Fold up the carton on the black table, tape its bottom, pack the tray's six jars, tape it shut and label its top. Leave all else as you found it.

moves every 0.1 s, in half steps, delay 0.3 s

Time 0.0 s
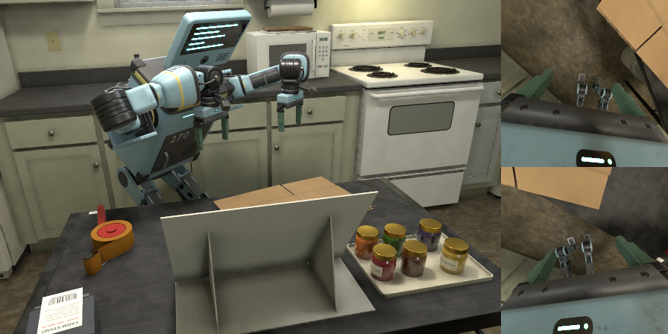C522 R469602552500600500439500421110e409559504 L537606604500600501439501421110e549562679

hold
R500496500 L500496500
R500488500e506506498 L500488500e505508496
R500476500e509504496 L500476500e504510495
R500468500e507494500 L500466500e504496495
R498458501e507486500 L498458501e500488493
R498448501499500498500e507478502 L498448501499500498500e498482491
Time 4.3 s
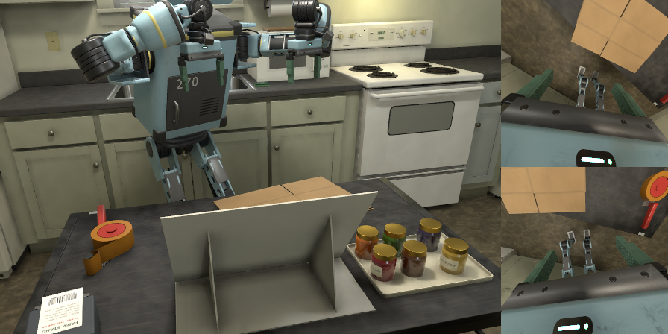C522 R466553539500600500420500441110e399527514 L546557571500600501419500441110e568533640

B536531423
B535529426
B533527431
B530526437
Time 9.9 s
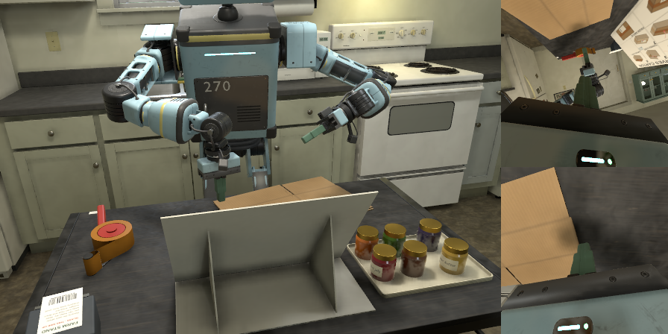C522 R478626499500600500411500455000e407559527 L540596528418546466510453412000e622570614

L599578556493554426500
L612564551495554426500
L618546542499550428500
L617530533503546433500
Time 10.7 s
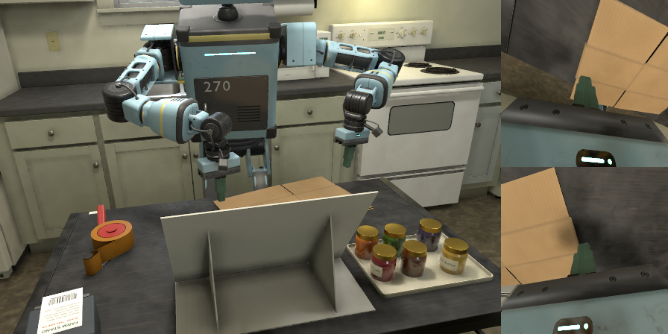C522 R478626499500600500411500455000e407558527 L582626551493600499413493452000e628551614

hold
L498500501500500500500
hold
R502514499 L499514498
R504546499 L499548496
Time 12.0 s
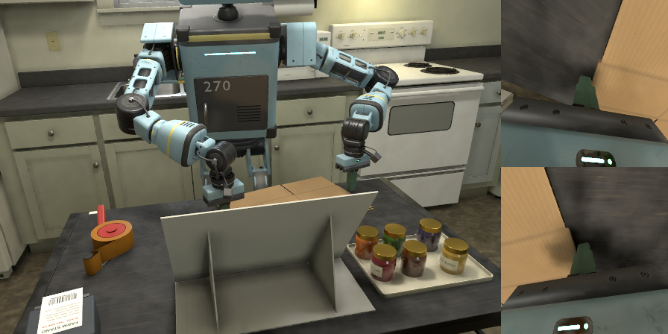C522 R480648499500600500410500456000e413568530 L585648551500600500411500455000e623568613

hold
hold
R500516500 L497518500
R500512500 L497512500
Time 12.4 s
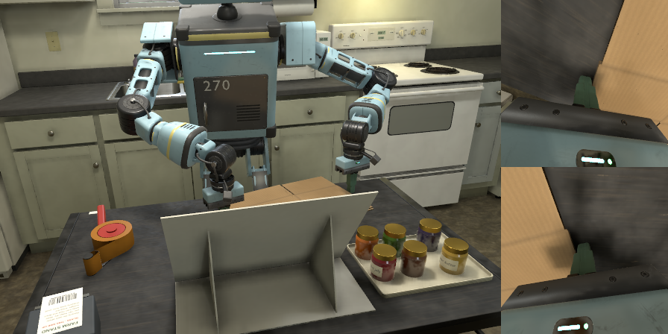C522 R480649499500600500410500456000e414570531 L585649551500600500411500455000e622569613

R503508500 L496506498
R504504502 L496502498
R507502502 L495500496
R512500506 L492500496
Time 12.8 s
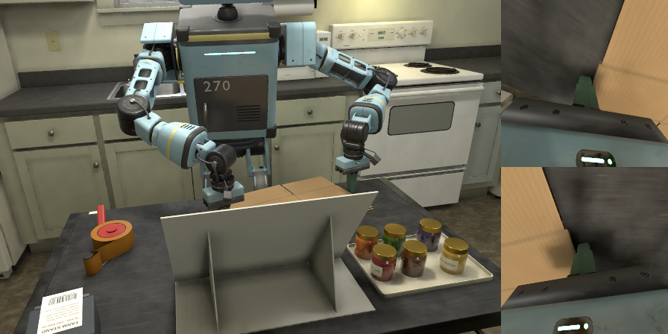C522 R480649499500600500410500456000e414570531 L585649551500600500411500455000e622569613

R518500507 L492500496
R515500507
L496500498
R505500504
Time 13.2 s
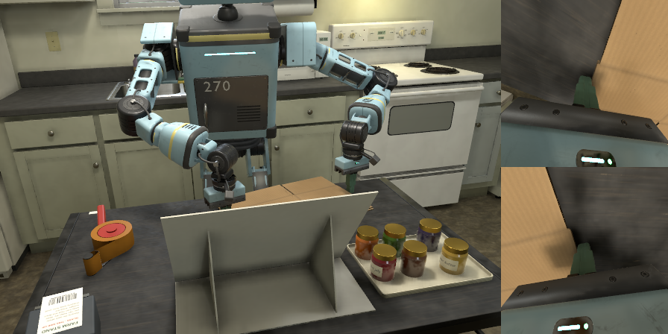C522 R481649499500600500410500456000e414570530 L584649551500600500411500455000e622570613

hold
hold
R508492504
R508482504
R511470504
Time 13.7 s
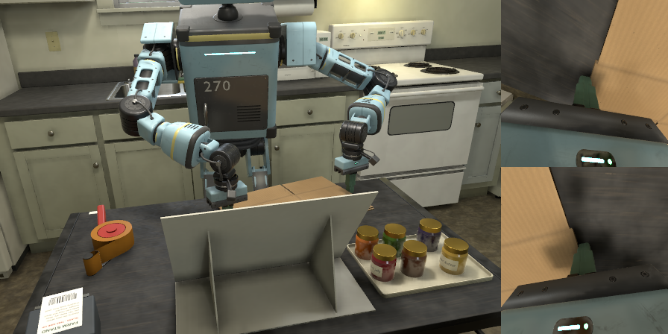C522 R482649500499600500410499456000e415570531 L584649550500600501411501455000e622570613

R513460508
R517444510e496470488 L493500498
R522432509e498464487 L489500496
R519422509e495462486 L473500487
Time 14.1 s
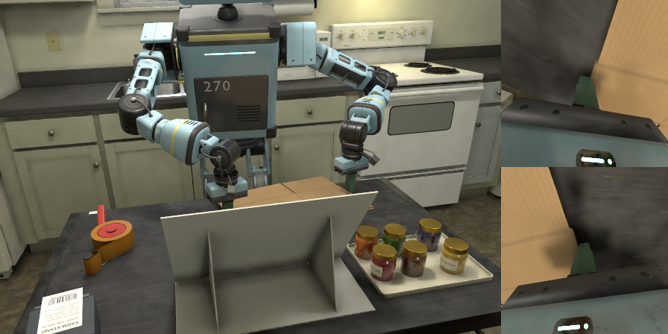C522 R482645500499600500410499456000e415569530 L584649550501600501411501455000e622570613

R513418508e489462488 L453500477
R501424502e484464492 L428498466496502511500
R488436494e478468494 L420498462493500515500
R486454495 L428496466489494526500
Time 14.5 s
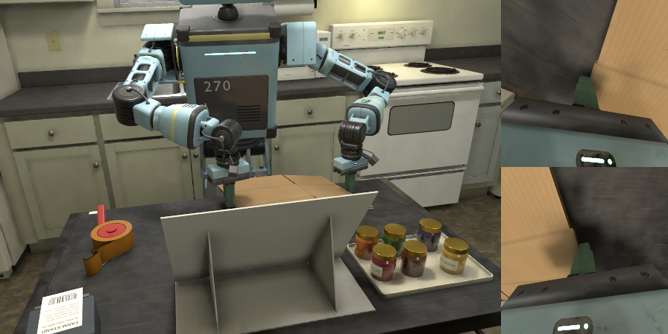C522 R484630500498600499410498456000e413561527 L583649550502600501411503455000e621572612

R489470498 L437494472483490537500
R496474501 L443494473480488544500
R501478502 L445494473482486546500
R509480506 L449492475484484546500
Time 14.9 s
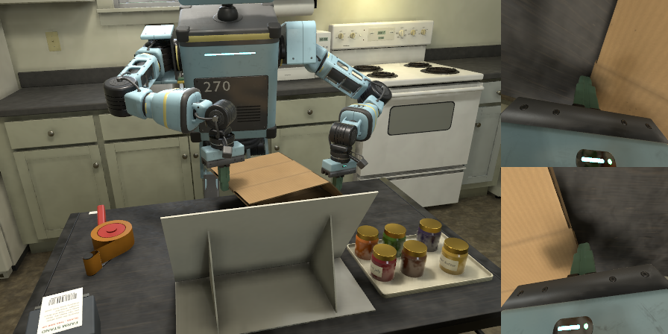C522 R481617499499600500410499456000e409554526 L569649543490599496412489453000e616580608

R520478510 L460492480488482544500
R539478519 L469494485491482542500
R555480524 L478494491494484539500
R567486530 L488494494495486536500e494506529
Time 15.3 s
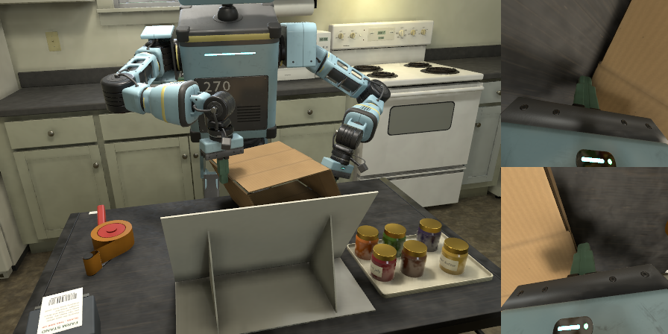C522 R481612499500600500410500456000e408552525 L559648538461590481426457448000e617580613

R571494535 L496494498495488531500e493508528
R568502535 L499496498496490525500
R555506527 L499498498499492518500
R503500500e502496499 L500500500499498506500
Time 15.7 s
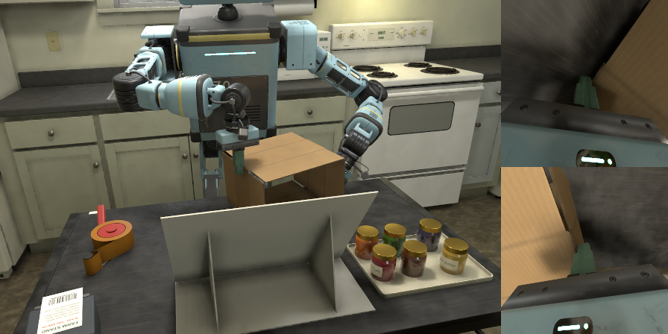C522 R494608505500600500410500456000e417550524 L555647536440575471448437443000e616581619

R451498477e453492497 L498502501501504492500
R423500463e433494500 L498500501501506484500
R421504464e434498504 L500500500501504484500
R425512466e436502508 L501502502502504489500
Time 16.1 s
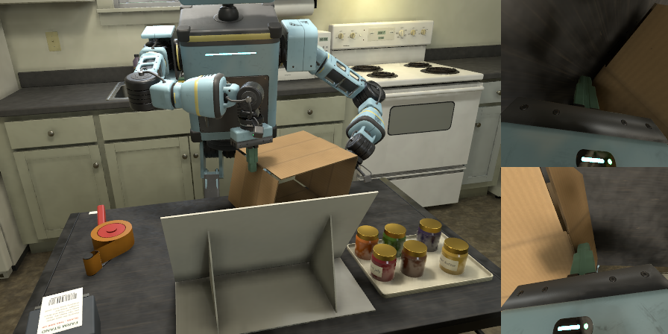C522 R499608508499600500410499456000e425551524 L555647536435569468456432442000e615582622

R428522466 L500502500502504489500
R428530466 L500502500502504489500
R431536467 L500502500502504489500
R436544470 L501502502503504490500
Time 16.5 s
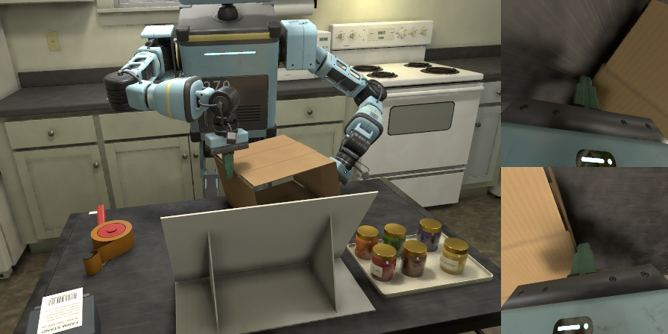C522 R483610500500600500410500456000e411550525 L555647536441576471447437443000e616581620

R440552472 L501502502501504492500
R447560475 L500500500500504490500
R451560477e478520511 L503492500502504489500
R452542478e479510508 L512448506
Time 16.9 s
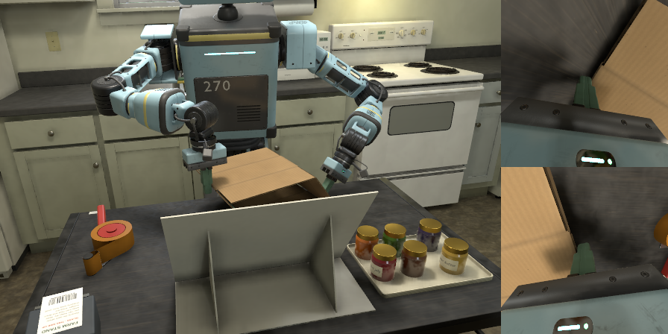C522 R468618493500600500410500456000e400554527 L555647536447581474440443444000e616581618

R456512480e478498507 L522400513500504497500
R473458487 L521380519498508491500
R492414496 L513384520499514486500
R503392500 L510384520500516483500
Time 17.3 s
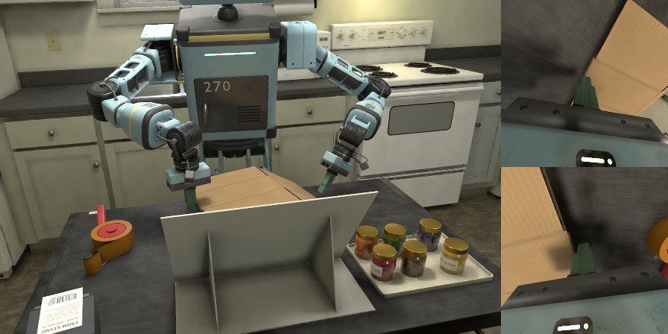C522 R457629487500600500410500456000e395558530 L557639537451584476436447445000e618578616

R509394508 L508384521501516482500
R517410517498492501500e498454494 L508380521501516482500
R525432527496482501500e501460494 L509388518501516484500
R531454535492468503500 L507430512500510490500
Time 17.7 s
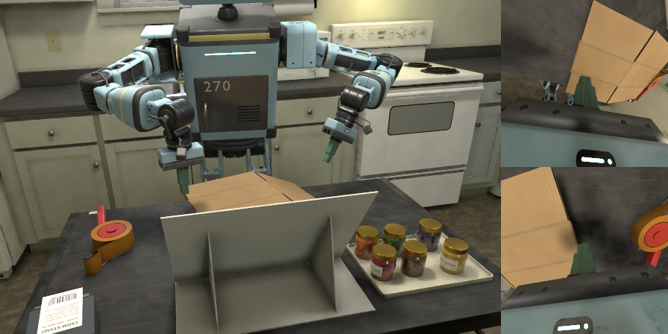C522 R455610487500600500410500456000e391551530 L560613542459589480425455452000e627556615

R536474538489454506500
R542486544486446505500 L500500500
R546494548486444505500
R546498553486444505500
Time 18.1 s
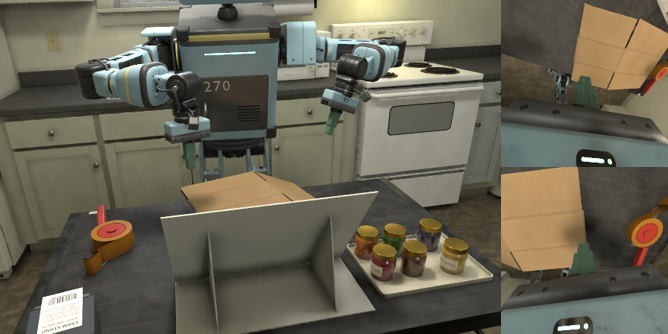C522 R461597493499600495420496440000e391542529 L561594545467593483417463459000e629541614

R548500554486444505500
R546500553486446505500e524490492
R546498553486446505540e524488492
R543498555486444505540e524490492
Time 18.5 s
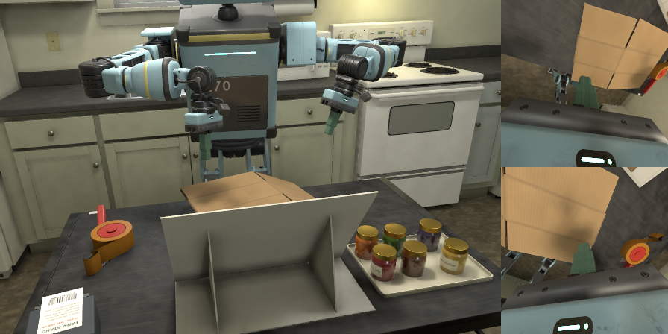C522 R470596504499599483452485413000e394541527 L561594545466593483417463459000e629540614

R542500561486444505540
R540500565486446505535
R539498566485446503500
R533500565488448504500
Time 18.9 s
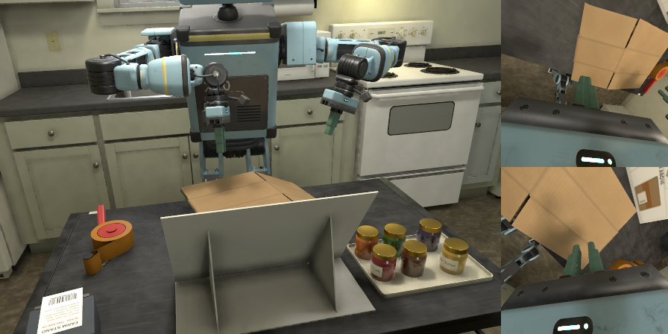C522 R480596517505596474493474404022e399539526 L561594545466593483417462459000e629540614

R527500557489454506500
R517498537492470503500
R507500517497486500500
R504500505
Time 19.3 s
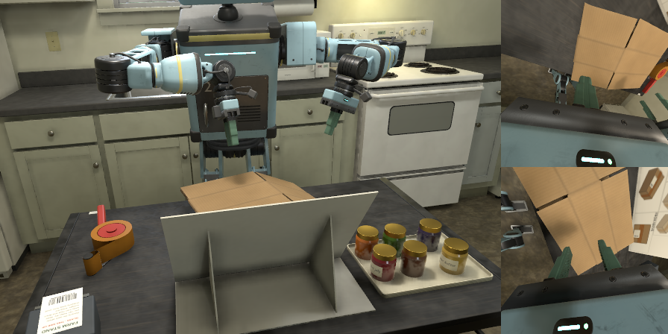C522 R487595531514593467532465412050e406538524 L561594545466593483417462459000e629540614

hold
R500500500
hold
R498506501500500500500
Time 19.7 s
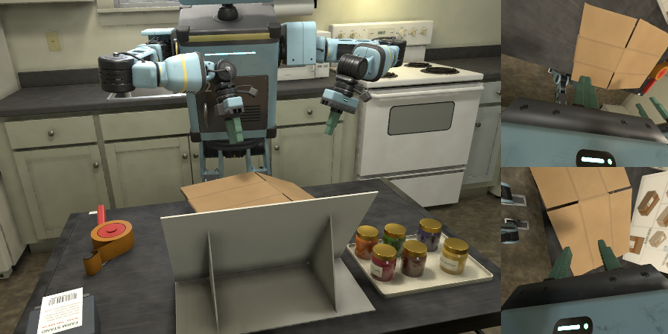C522 R489595535517593466541462417050e408538524 L561594545466593483417462459000e629540614

R489532508493500498500
R481560519486500495500e492536503
R478572524484500492500e494546505
R476572525484500492500
R478574524482500493500
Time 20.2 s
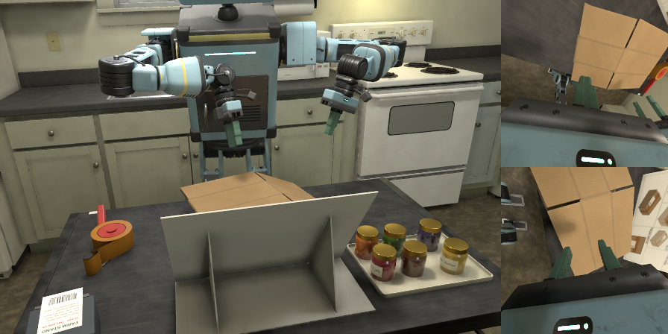C522 R488600536518591463540459418050e408540524 L561594545466593483417462459000e629540614

R483572520482500493500
R488568514480500490500
R494564502477500489490
R502554493478500491500
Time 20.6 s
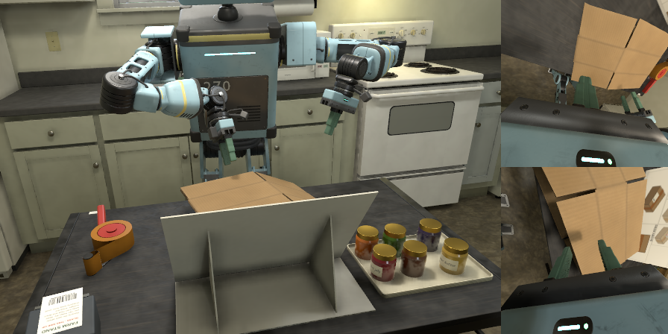C522 R483616541523585452538447424050e406552526 L561594545466593483417462459000e629540614

R508544487481500491500e510532510
R511528477
R511512472
R509498478500500500500
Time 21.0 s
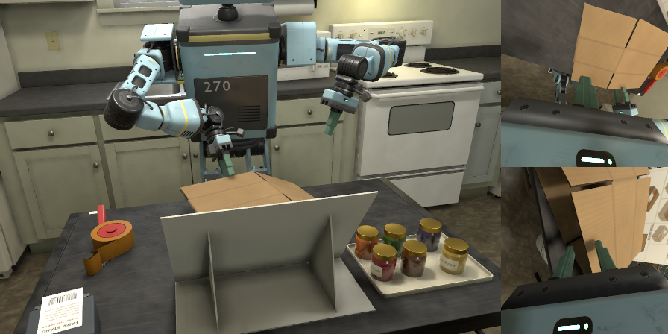C522 R482629541529574440533433433040e407565529 L561594545466593483417462459000e629540614

R506488491
R502488499
hold
hold
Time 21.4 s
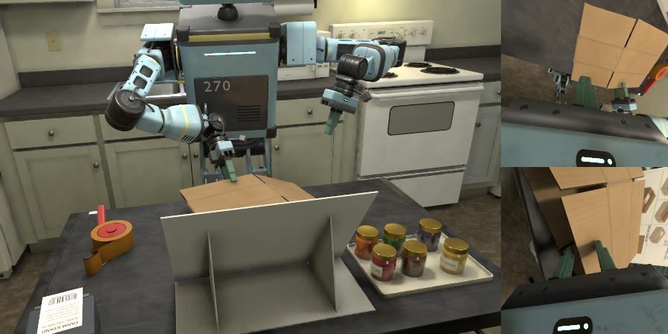C522 R484631536530572438532431435040e408565529 L561594545466593483417462459000e629540614

R499500498500500500474
hold
R500500500
hold
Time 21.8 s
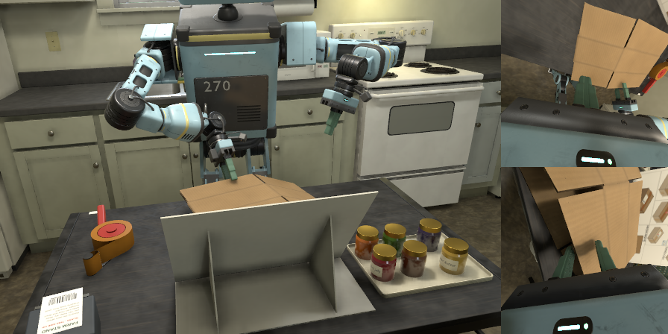C522 R484630536531572438532431435040e408565529 L561594545466593483417462459000e629540614

R501500502500500500492
R502488499500500500492
R504476495503500500493
R503468490503500500494
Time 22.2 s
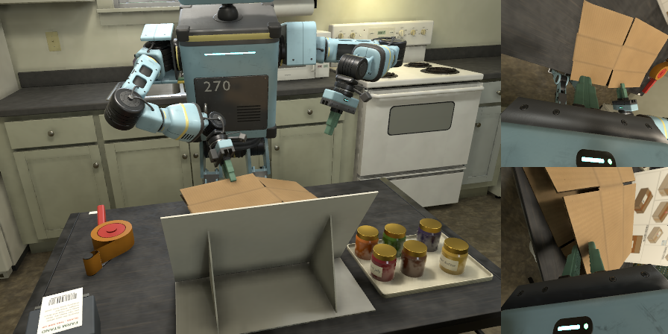C522 R484630536531572437531430436015e407565529 L561594545466593483417462459000e629540614

R504466489501498502495e500470490
R506462488e502466489
R508460487e498468491
R508460487503500500500e497470492
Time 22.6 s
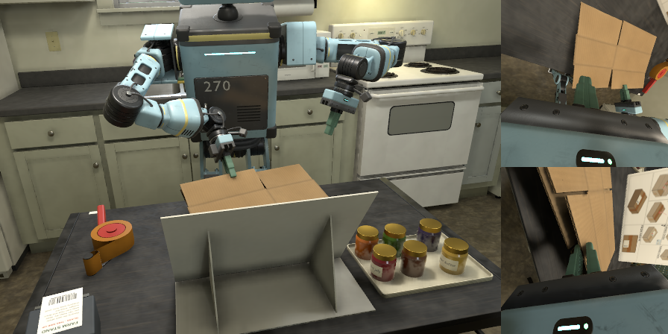C522 R485625535531572437531430436009e407562528 L561594545466593483417462459000e629540614

R506464488e498470494
R504478492
R502488496
hold
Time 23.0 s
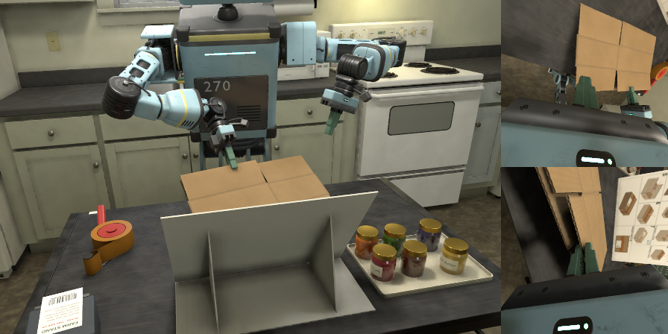C522 R487616532531571437531430436006e407555526 L561594545466593483417462459000e629540614

hold
hold
R495470496507504502500 L490488480500504503500e493568480
R488438491511506504500 L479476461498508507500e480616455
R487426490512508506490 L470470453497508510500
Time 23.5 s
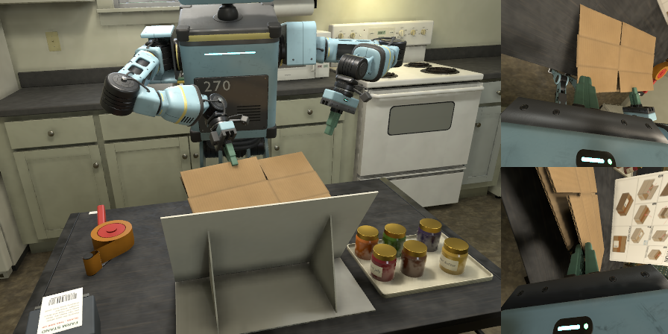C522 R487613531531571437531430436005e407553526 L561594545466593483417462459000e629541614

R486422488514508505500 L469470451499508508500
R484422489512508503500 L469470451499510508500
R484422489511508504500e482438503 L469468451499510508500e471530434
R485422486511510504500e484438505 L470468453497508510500e474516437
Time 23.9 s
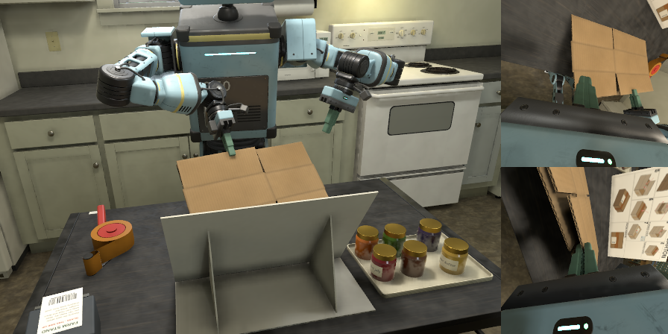C522 R485603530526576440531435431003e405545525 L558590538461591484417458463000e626558606

R487422482512510503500e482444509 L470468453497508510500
R485430476516512505500 L470472453499508508500
R483430467521514505500 L470468450497508510500
R484436462524516505500 L472470451497508510500
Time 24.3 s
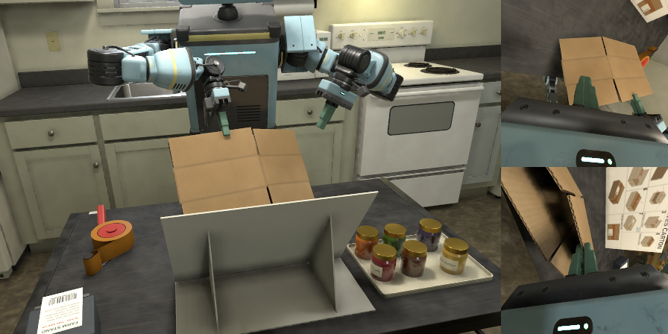C522 R482585527520582446528442423003e400531526 L551583527454588485418452469000e619566591

R485438456524518505500 L472468451496508508500
R484444452525518504500 L470470453498508507500
R482452449527520503500 L470470453497508510500
R479466441527524503500 L470468453497508510500
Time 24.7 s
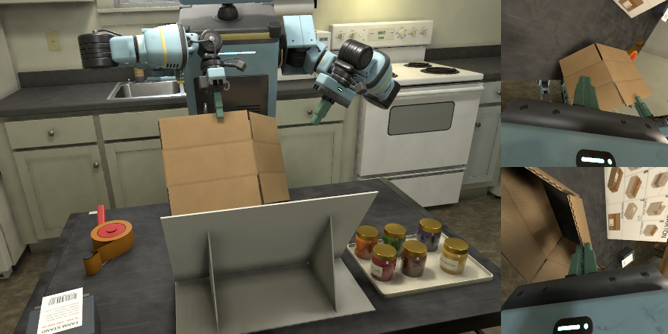C522 R478570520511590457521456413003e396522528 L545576516447584487420446475000e612569578

R480476435528526501500 L472468451497508510500
R481486434530528500500 L472468451497508510500
R481492434527528500500 L470470453499508508500
R481500430526528498500e528504491 L470468453499508508500
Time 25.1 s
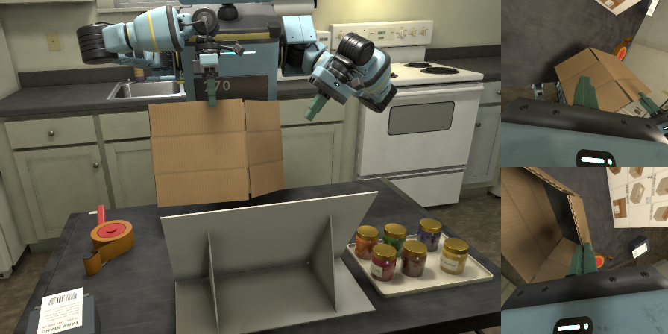C522 R475560509503597476508476403003e397519528 L538569506441580489422441481000e604568566

R481510430525526497500e528508491 L472468451497508510500
R484518445519520496500e526512491 L472468451497508510500
R490522463510514497500 L470470453497508510500
R496514481504506499500 L470466453496508508500
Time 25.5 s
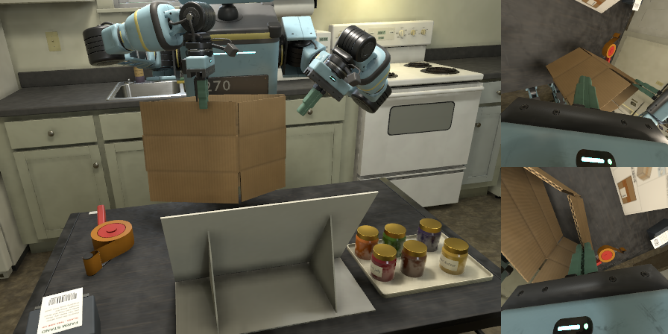C522 R471558494500600498487498401003e402520527 L532562495436576493425435487000e596564555

L471470454496508508500
L472470456497508510500
L474472457499508508500
L483480470498504504500
